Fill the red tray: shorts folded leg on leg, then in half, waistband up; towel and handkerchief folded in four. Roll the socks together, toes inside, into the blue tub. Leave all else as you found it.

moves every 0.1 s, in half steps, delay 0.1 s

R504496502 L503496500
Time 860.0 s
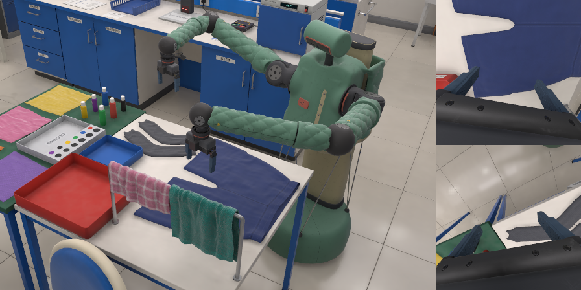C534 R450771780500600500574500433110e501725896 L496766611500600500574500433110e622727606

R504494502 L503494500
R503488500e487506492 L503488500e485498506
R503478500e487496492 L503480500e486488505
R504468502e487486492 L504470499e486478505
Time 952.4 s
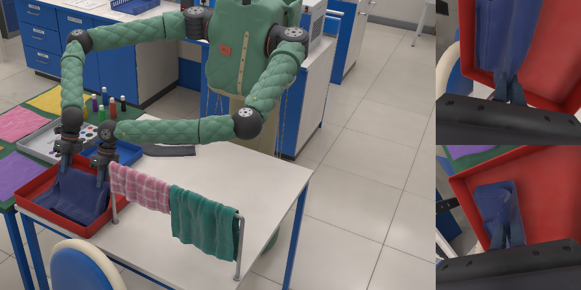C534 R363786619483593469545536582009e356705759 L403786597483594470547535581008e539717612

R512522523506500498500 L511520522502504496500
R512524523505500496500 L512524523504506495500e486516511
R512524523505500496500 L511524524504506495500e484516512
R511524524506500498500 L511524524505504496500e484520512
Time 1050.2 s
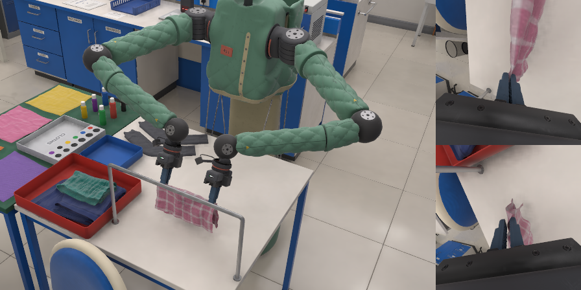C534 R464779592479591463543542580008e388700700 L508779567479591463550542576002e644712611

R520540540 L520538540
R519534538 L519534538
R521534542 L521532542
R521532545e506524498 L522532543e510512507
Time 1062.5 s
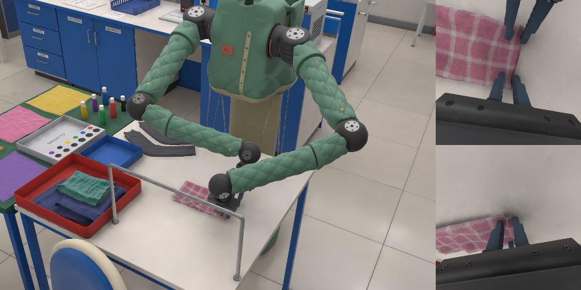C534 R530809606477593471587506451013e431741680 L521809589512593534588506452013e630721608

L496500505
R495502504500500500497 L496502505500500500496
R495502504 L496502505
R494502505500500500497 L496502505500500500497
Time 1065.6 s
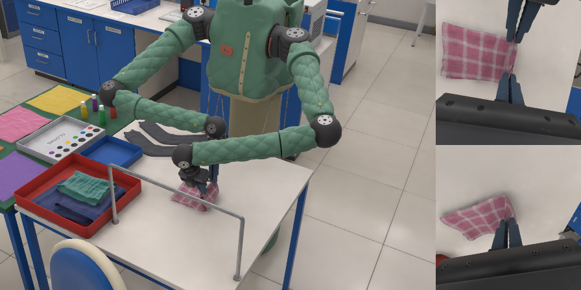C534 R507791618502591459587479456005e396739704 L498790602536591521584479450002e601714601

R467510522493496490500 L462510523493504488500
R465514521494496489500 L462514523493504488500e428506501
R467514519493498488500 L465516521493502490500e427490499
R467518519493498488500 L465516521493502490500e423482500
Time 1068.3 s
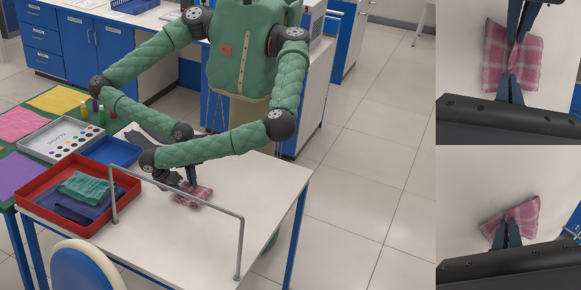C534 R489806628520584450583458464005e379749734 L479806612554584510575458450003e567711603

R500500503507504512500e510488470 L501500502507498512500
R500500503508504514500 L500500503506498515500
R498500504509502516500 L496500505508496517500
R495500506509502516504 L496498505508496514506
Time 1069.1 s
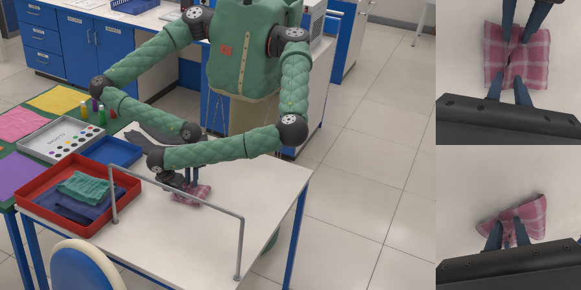C534 R486807630501591459588480456023e383744723 L477807613535591521584479450023e578716602

R487496510508502517500 L486498511509496516500e504514502
R486498511508502514507 L483498510508496517506
R483500510507504512500 L484498512505498514500
R483498510506504511500e502486489 L484496512504498509500
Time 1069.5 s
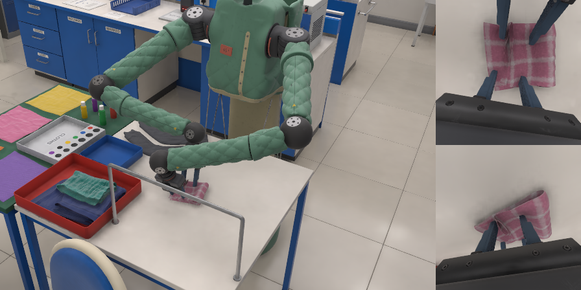C534 R483807632490593464588492453044e384741720 L474807615524593527587491451044e581717602

R486498511505502506500 L484498512505498506500
R483498510504500505500 L484500512505500506500
R484500512504500505500 L484500512502500506500
R484498512502502506500 L483498510501498504500
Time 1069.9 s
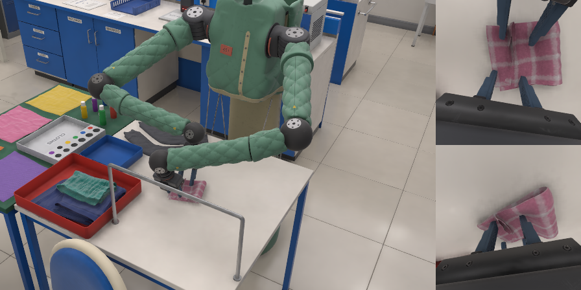C534 R480807634486593467588497453044e383739719 L470807617520593530587497451044e581719602

R486498511 L484496509502498503500
R487500510502500503500 L489498508502500503500
R490498507 L492498506
R495498504501500502500 L495498506
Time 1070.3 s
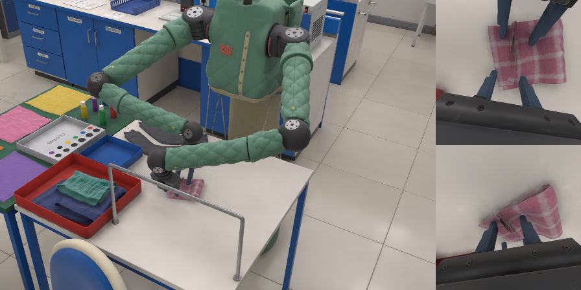C534 R477807635483593469588500452044e382739721 L467807619518593531587499451044e579720603

hold
L500498503
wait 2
R500496503500500503500 L501496502502498503500
R501494502501502504500 L501494502502498506500
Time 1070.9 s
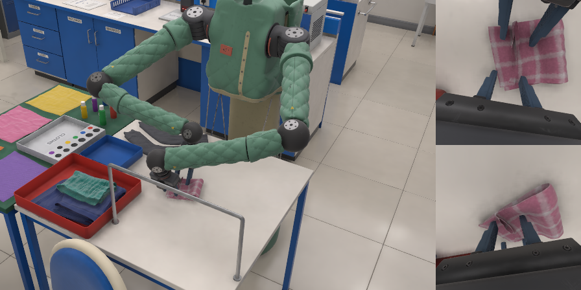C534 R476807635482593469588500452044e382738720 L467807619518593531588500452044e579721603

R504492502502502506500 L503492500502498506500
R504492502504502509500 L503492500503498508500
R501492502506502511500 L502492503506498511500
R501490502506502511500 L504492505507498512500
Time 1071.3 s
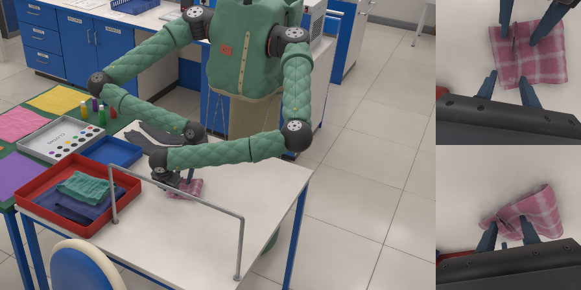C534 R477807635477593471587506451044e384737717 L467806619512593534588506453044e584722603

R502490503507504512500e517488470 L505492504507498512500
R502492503507504512500 L504492502507498512500
R502494503507502512500 L505494504507498512500
R502496506506502511500 L506496505506498511500
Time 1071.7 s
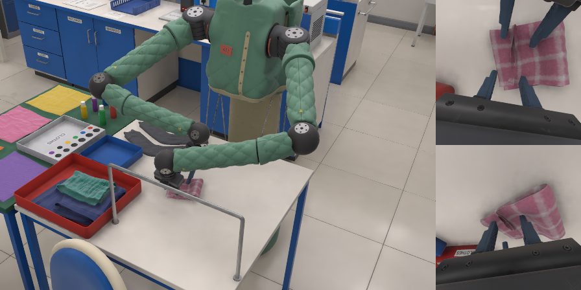C534 R477805636468592476585516450044e388735711 L468805619503592539588516455044e590725603

R500496510 L508496507503498508500
R497498512 L509496508
R495500514 L508498507
R494500515 L505500506
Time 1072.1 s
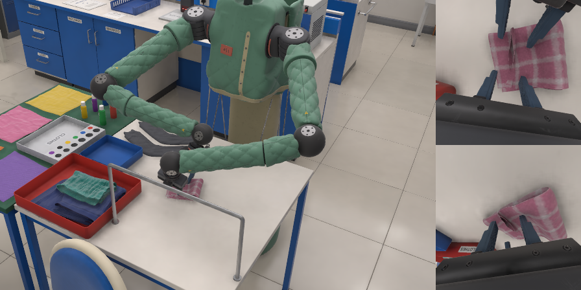C534 R477805637465591478584520449044e388735711 L470805620498591541587521456044e594726603

R493500510 L504504505
R492502506 L500504503
R492502503 L497502502
R491498504 L495498504e480500500
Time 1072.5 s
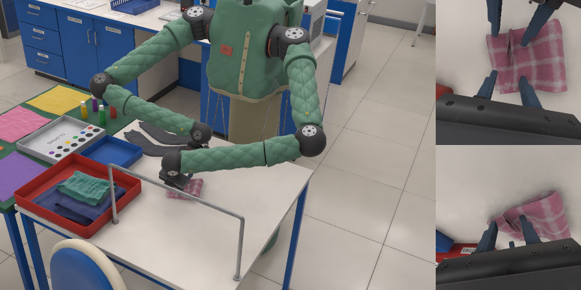C534 R475806639465591478584520449044e387736712 L470806620498591541587521456044e594726603

R489496506 L492498503
R488496504 L490496503
R488498504 L488496504
R488498504 L490496503
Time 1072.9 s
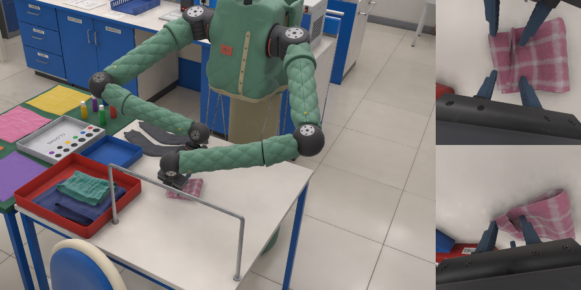C534 R473806639465591478584520449044e385735714 L468807621499591541587521456044e592725603

R490498503 L492498503
R494498502 L495498504
R497496502 L497496502
hold
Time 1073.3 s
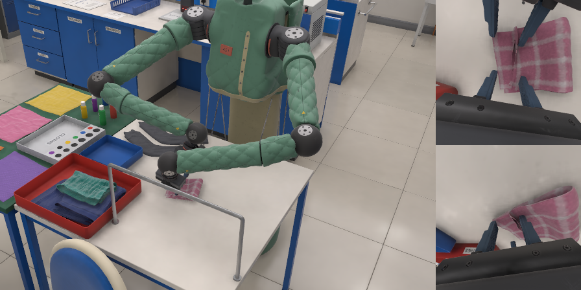C534 R471806639465591478584520449044e384735715 L467807621499591541587521456044e591726603

hold
R501498502
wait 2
L498498504
R500498503
hold
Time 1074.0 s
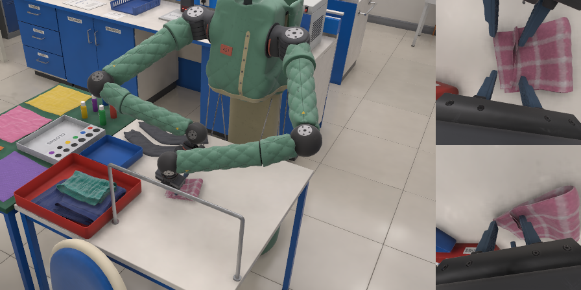C534 R471806639465591478584520449044e384735715 L466807621498591541587521456044e590726603

hold
hold
R498496501
R497496502 L498496501
R494498505
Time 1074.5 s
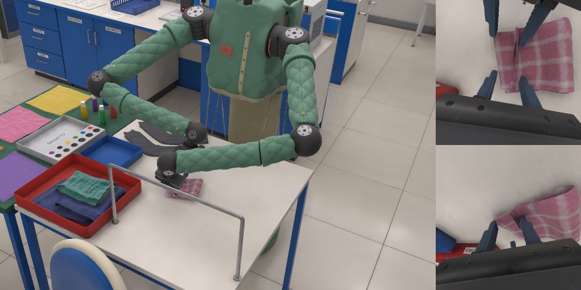C534 R471806639465591478584520449044e384735716 L466806621498591541587521456044e590726603

R494498505 L497496502
R491498504
R491496504 L498496504
R491496504e495496504 L497498502
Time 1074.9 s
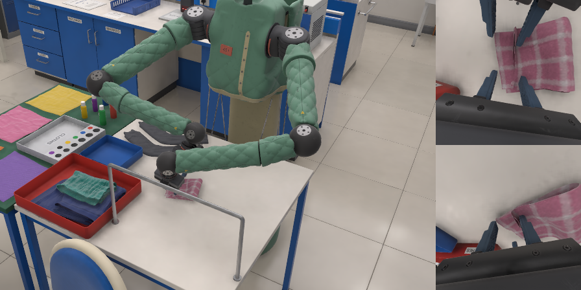C534 R469806640465591478584520449044e383734717 L466806621498591541587521456044e590726603

R491496504e494492502 L497498502
R489498506 L497496502
R489498506
R489498506 L498496504
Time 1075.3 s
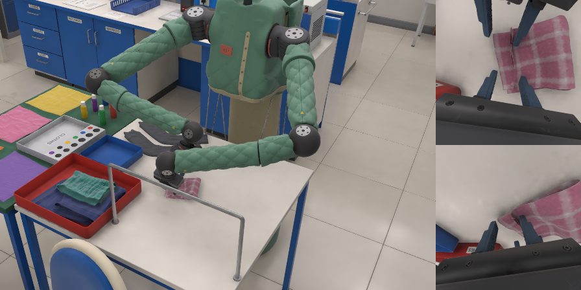C534 R466806641465591478584520449044e381733718 L465806621498591541587521456044e589726603

R492498506 L498498504
R492498506
R491498504 L498498501
R491498504
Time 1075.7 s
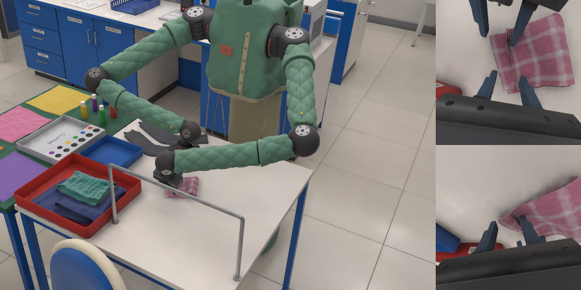C534 R464806641465591478584520449044e380733720 L464806622498591541587521456044e588726603

R491498504
L500496503
R497496502
hold
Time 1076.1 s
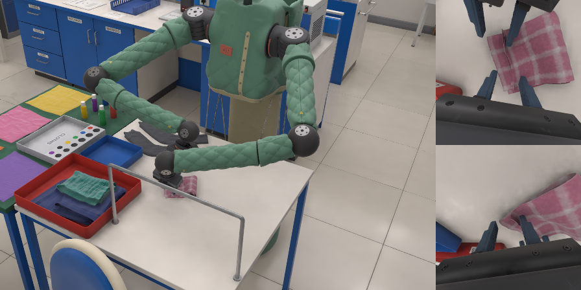C534 R463806642465591478584520449044e379732721 L464806622499591541587521456044e588726603

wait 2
R502496503 L501500502
R502494503
R502492503 L500502503
R502490503
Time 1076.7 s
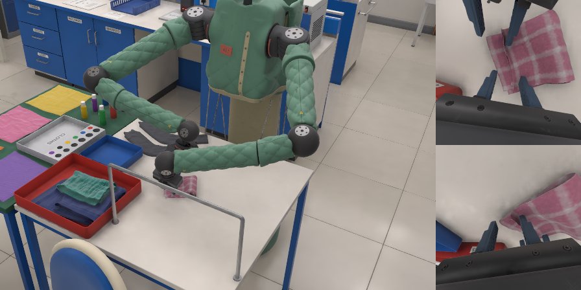C534 R463806642465591478584520449044e379732721 L464807622498591541587521456044e588726603

R501492504 L501500502
L501500502
R495498504
R491498504
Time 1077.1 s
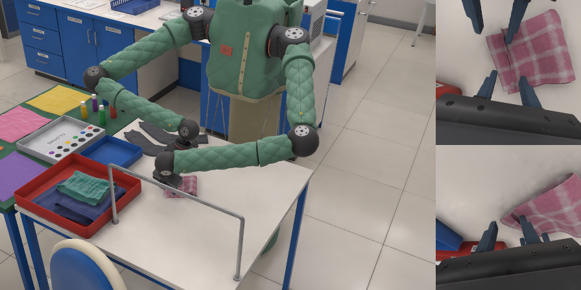C534 R463805642465591478584520449044e378732722 L464807622499591541588521456044e588726603

R489498506
R489498506
R489498506
R489498506
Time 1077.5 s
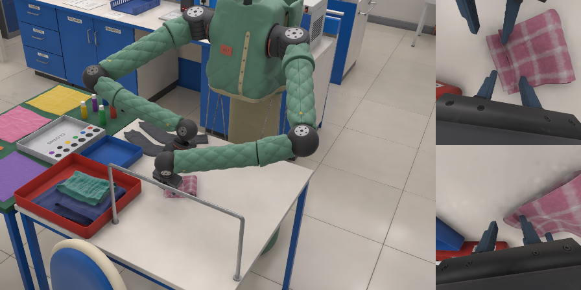C534 R461805643465591478584520449044e377732724 L464807622499591541588521456044e588726603

R490500503
R490500503
R492502503e498496501
R497504502
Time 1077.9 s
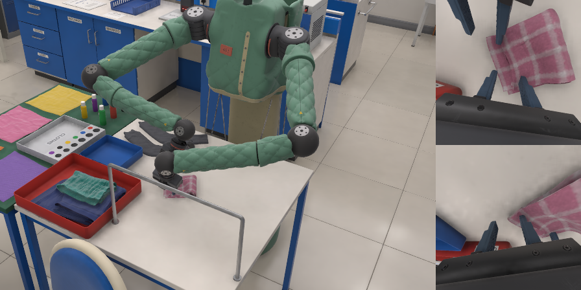C534 R458805644465591478584520449044e376731725 L464807622499591541588521456044e588726603

R498504501
R501504502
R501504502
hold
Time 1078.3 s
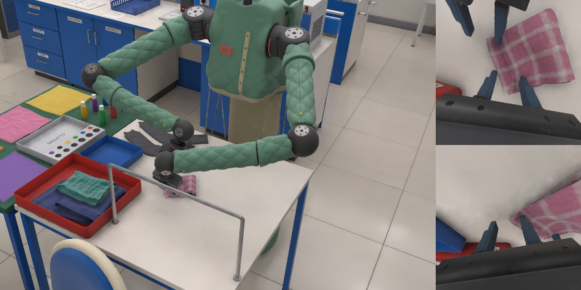C534 R458807644465591478584520449044e376731726 L464807622499591541588521456044e588726603

hold
R500500503
R500498503 L501498502
R502488503 L500490500
R502478503 L500480497
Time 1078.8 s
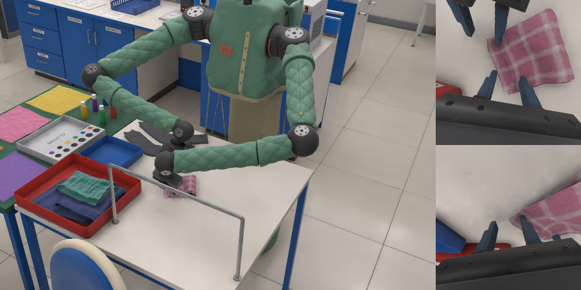C534 R458806644465591478584520449044e376731726 L464806621499591541588521456044e588726603

R504464505 L502464493
R506454505 L506452491
R511458504504496499500 L512446489497500500500e502472493
R511470502508492497500 L520448490493500498500
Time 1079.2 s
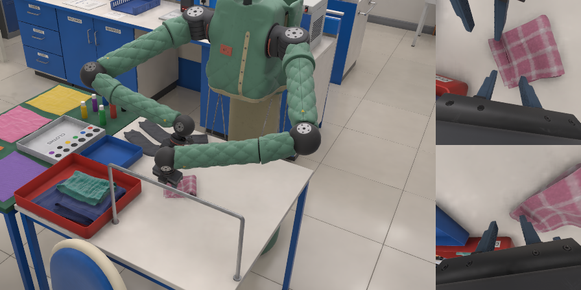C534 R459799644465591479584521451044e375728725 L465798619499592540588521456044e590722602

R515480496509490496500e504484485 L530448487489500498500
R520484493511488494500 L539450486489500498500
R526486491512486493500 L550452483489500498500
R527488490512486493500 L554456482487502500500
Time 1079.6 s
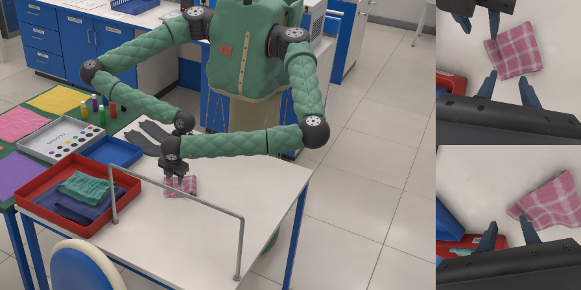C534 R463795642472595484590520461044e376725722 L475787615500595531588515454044e598714601

R530490487512488493500 L560458480487500500500
R532492489511488494500 L561462482489500498500e547468500
R530494487511486494500 L562468484489500498500
R529496489511486494500 L560470483489502498500
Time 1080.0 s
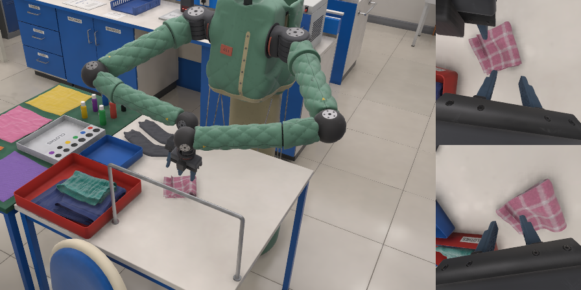C534 R469794640477597489594519471044e379725716 L486780611500597524588511453044e611706601

R526498488508488494500 L558476484489502498500
R526498488508488494500 L558476487489500498500
R524500489508488497500e518496474 L557480493490500500500
R523502488506486498500e520496473 L558480494492500499500
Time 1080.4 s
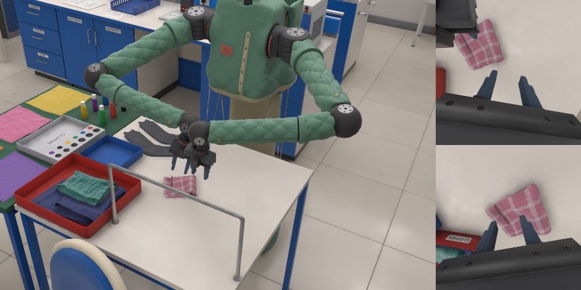C534 R475794637481598494597518481044e383724711 L499776608500599516587507452044e624703603

R523502488506486498500 L561482495492500499500
R522504486505488496500 L562482496490500500500e551488515
R524506485505488496500 L563482498490500500500e555486517
R524510485506486498500 L566484501492500499500e559486519
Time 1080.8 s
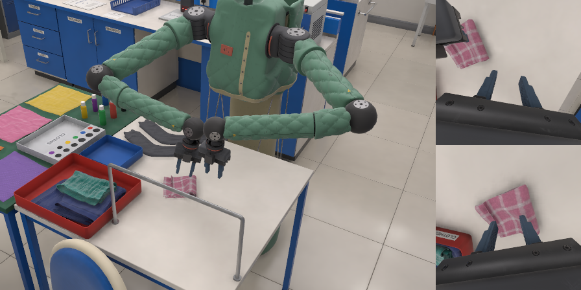C534 R480796633483599496598516491044e387724707 L512772606500600509588504452044e637699606

R524512485506486498500 L568488504493500500500
R524510485503488498497 L567490503493500500500
R520510487503490498497 L560490503492500499500
R517510490503490498497 L554492505492500499500
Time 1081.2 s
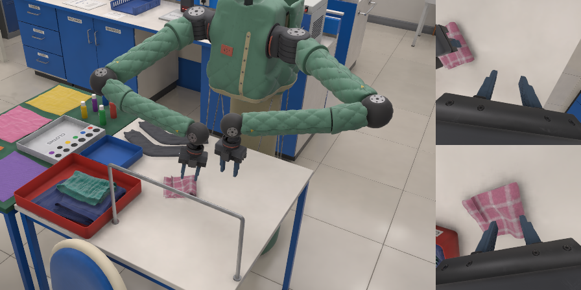C534 R485799629485599498599515501041e391726702 L527771606500600503587502452044e651697612

R511508492503492498500 L539494506
R506506495502496499500 L525498504497500500500
L511498504
R501498502500498500500
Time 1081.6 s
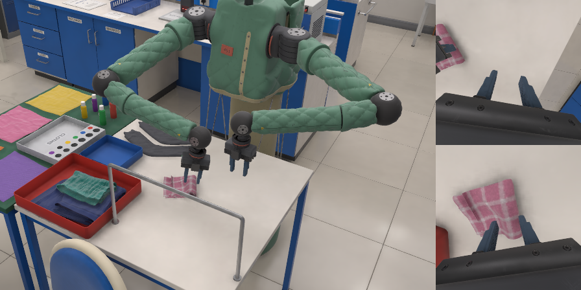C534 R487801628486599500599514505041e393727701 L533771607500600501587500451044e657697615

L500496503
hold
hold
R500500503
R501504504
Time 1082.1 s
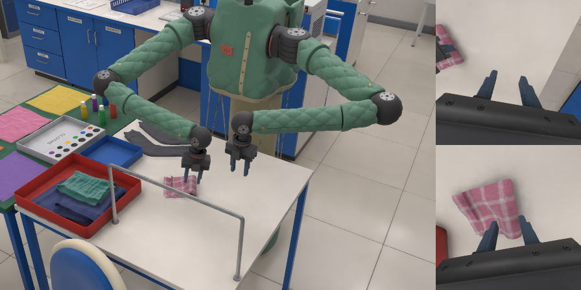C534 R487801628486599500599514506041e393727701 L533770607500600501587500452044e658697615

R501508504
R502512506
R503516508
R503518508
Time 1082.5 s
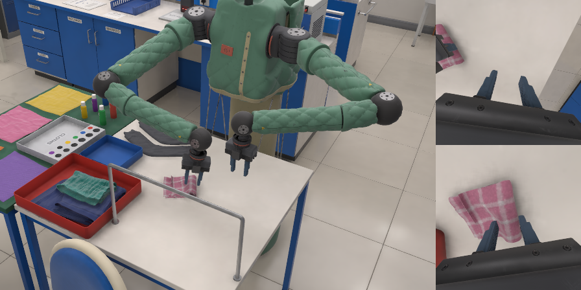C534 R488804628486599500599514506041e394729701 L533770607500600501587500452044e657697615

R504516505
R504514505
R502510506
R499506506
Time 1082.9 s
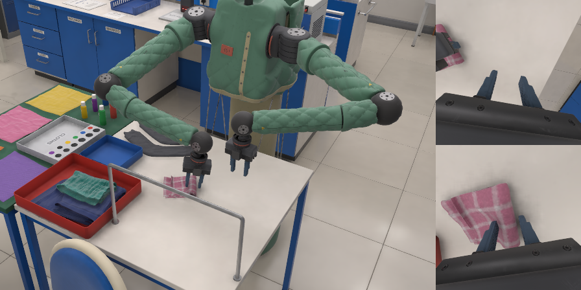C534 R488807629486599500599514506041e395731701 L533770607500600501587500452044e657697615

hold
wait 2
R501498502
R500500503
R500502503
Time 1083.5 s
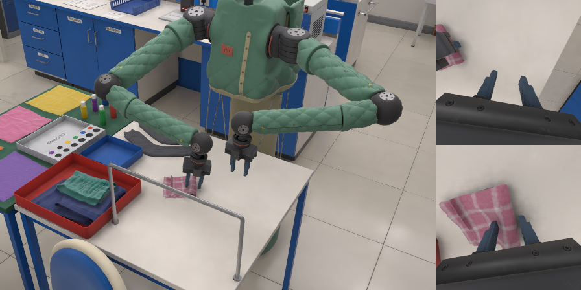C534 R488808629486599500599514506041e395732701 L533770607500600501587500452044e657697615

R498502501
R498502501
R498502504
R498504504
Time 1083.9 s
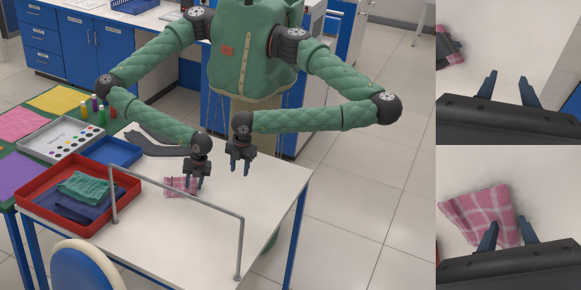C534 R488809629486599500599514506041e395732702 L533770607500600501587500452044e657697615

hold
R498502504500500500496
R497502502
R495502504501500502492
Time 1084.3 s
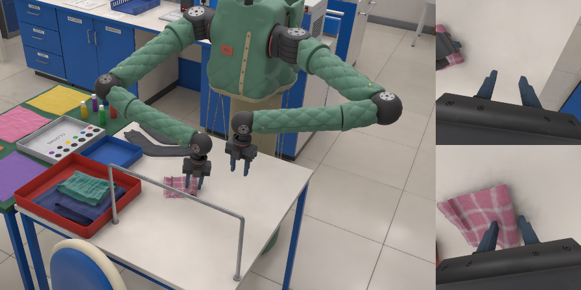C534 R488809629487599499599513505041e394732702 L533770607500600501587500452044e657697615

hold
R492500503501500502492
hold
R492500503498500501496
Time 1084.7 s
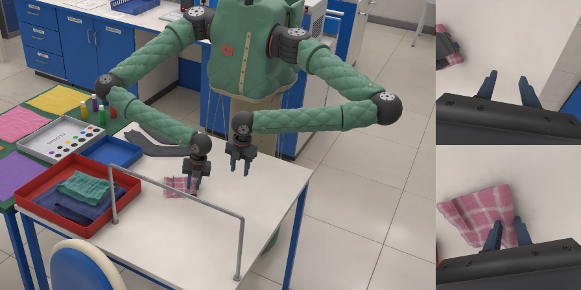C534 R488809629487599500599513506026e394732702 L533771607500600501587500452044e657697615

R492500503
R494500502501500502495
R494500502
R494500502500500500495
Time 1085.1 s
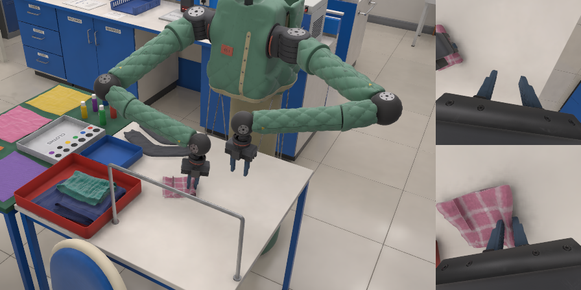C534 R487809629486599500599514506018e394732702 L533770607500600501587500452044e657697615

R494502502
R494500502498500501496
R494500502
R494500502501500502497
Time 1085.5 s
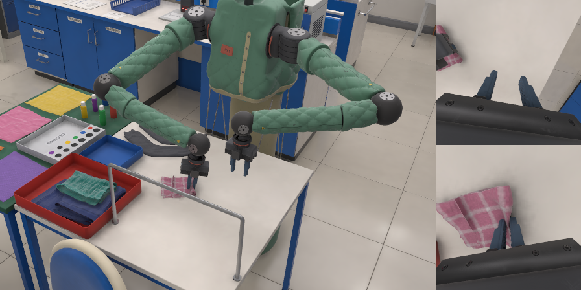C534 R486809629486599499599514506009e393732703 L533770607500600501587500452044e657697615

R494500502
R494500502
hold
R495500504
